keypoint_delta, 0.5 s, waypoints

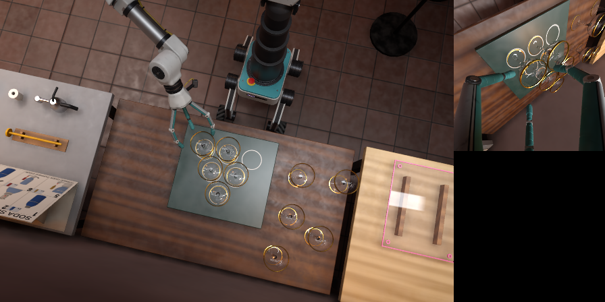R -127 1345 290, 26 77 -58, 29 -64 -71, 105, tips 0 -42 200, 59 33 199, -58 33 199. Base. Camera 1517, -1 99 17, 100 1 0

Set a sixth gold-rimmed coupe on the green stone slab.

R529444504459498500336510495t500501500i500500500m500500500 B500500500
